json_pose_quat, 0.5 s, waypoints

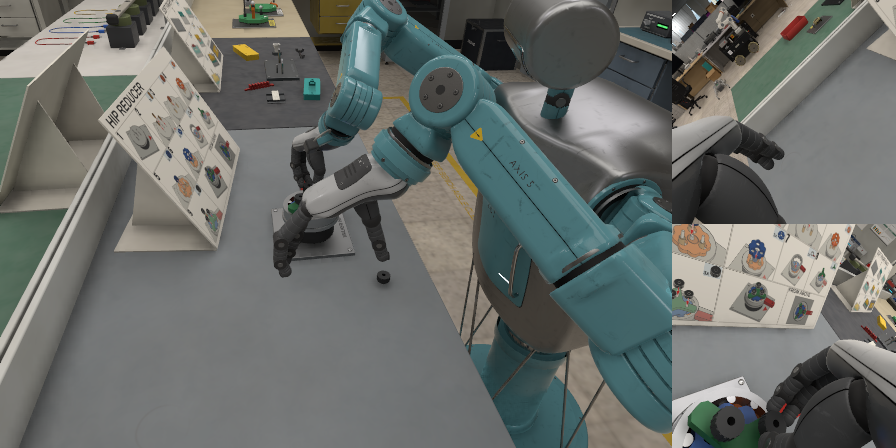R 527 -120 951, 0 0 -100, 45 -89 1, 15, tips 15 31 124, 23 62 125, 6 61 124. L 540 233 1061, 1 0 -100, -100 0 -1, 96, tips 15 12 123, 21 -106 124, 4 -106 125. Base. Camera 620 642 1409, -16 -80 -58, -99 17 3
{"right": {"position": [0.527, -0.120, 0.951], "rotation": [0.003, 0.973, 0.232, 0.002], "gripper": 0.015, "thumb": [0.015, 0.031, 0.124], "index": [0.023, 0.062, 0.125], "middle": [0.006, 0.061, 0.124]}, "left": {"position": [0.540, 0.233, 1.061], "rotation": [0.002, -0.708, 0.707, -0.003], "gripper": 0.096, "thumb": [0.015, 0.012, 0.123], "index": [0.021, -0.106, 0.124], "middle": [0.004, -0.106, 0.125]}, "base": [0.000, 0.000, 0.000]}

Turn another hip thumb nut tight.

{"right": {"position": [0.527, -0.121, 0.951], "rotation": [0.002, 0.973, 0.232, -0.001], "gripper": 0.023, "thumb": [0.015, 0.027, 0.124], "index": [0.023, 0.066, 0.125], "middle": [0.006, 0.065, 0.124]}, "left": {"position": [0.540, 0.232, 1.061]}}
